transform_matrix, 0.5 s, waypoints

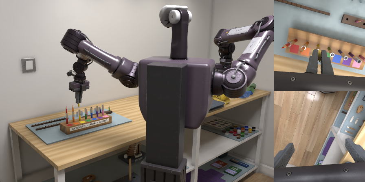R 489 -150 279, 0 0 -100, 0 100 0, 110. L 207 625 172, 4 14 -99, 95 -31 0, 6. Base. Camera -1082 -291 621, 89 38 -24, 39 -92 0
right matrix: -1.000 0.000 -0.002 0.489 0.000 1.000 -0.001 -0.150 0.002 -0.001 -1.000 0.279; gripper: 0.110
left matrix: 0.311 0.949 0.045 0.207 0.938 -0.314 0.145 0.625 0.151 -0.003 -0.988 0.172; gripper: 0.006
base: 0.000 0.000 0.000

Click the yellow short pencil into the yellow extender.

right matrix: -1.000 0.000 -0.001 0.490 0.000 1.000 -0.002 -0.149 0.001 -0.002 -1.000 0.279
left matrix: 0.311 0.949 0.042 0.203 0.939 -0.314 0.142 0.620 0.148 -0.005 -0.989 0.164; gripper: 0.000
